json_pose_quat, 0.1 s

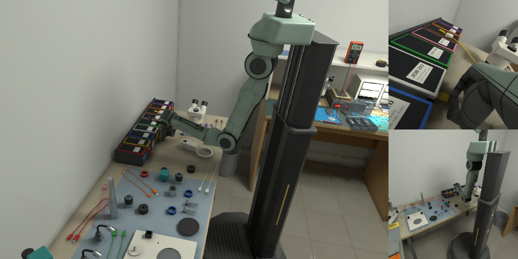R 470 -346 776, 20 -5 -98, -38 -92 -3, 0, tips 21 47 129, 25 63 131, 8 53 76, -13 51 68. Base. Camera 472 1134 1745, -10 -85 -52, -99 8 6
{"arm": {"position": [0.470, -0.346, 0.776], "rotation": [0.007, 0.975, -0.195, 0.105], "gripper": 0.000, "thumb": [0.021, 0.047, 0.129], "index": [0.025, 0.063, 0.131], "middle": [0.008, 0.053, 0.076], "ring": [-0.013, 0.051, 0.068]}, "base": [0.000, 0.000, 0.000]}

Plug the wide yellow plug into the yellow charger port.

{"arm": {"position": [0.482, -0.348, 0.778], "rotation": [0.010, 0.974, -0.199, 0.111], "thumb": [0.024, 0.059, 0.122], "index": [0.028, 0.052, 0.125], "middle": [0.008, 0.054, 0.075]}}
